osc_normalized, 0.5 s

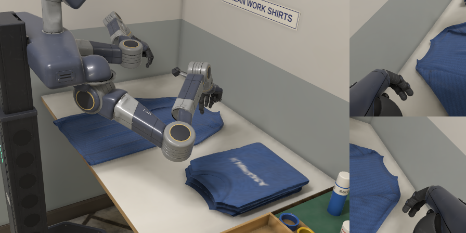R 539 -188 971, 8 5 -99, 87 49 10, 38, tips 15 20 124, 23 74 126, 6 73 125, -10 40 66, -21 39 60. L 528 298 969, 9 -5 -99, -87 48 -10, 38, tips 15 -20 124, 24 -73 125, 6 -73 125, -10 -40 66, -21 -39 59. Base. Camera -368 -1301 1692, 50 72 -47, 84 -54 7

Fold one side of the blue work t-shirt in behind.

[-0.064, -0.028, -0.197, 0.030, -0.055, 0.322, 0.21, 0.000, 0.000, 0.000, 0.000, 0.000, 0.000, 0.000, 0.000, 0.000, 0.000, 0.000, 0.000, 0.000, 0.000, 0.000, -0.113, 0.029, -0.206, -0.038, -0.065, -0.344, 0.20, 0.000, 0.000, 0.000, 0.000, 0.000, 0.000, 0.000, 0.000, 0.000, 0.000, 0.000, 0.000, 0.000, 0.000, 0.000, 0.000, 0.000, 0.000]
